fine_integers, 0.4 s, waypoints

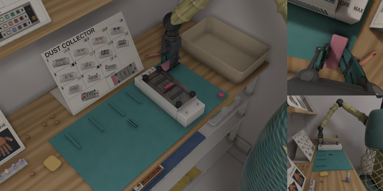R 784 -314 44, 0 0 -100, 100 -7 0, 43. Base. Camera 82 604 1124, 45 -47 -76, -73 -69 0
78354,-31443,4424,-23015,-21367,49,4330,0,0,0

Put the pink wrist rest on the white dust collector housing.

78356,-31455,5476,-23014,-21367,47,3346,-4,2,3
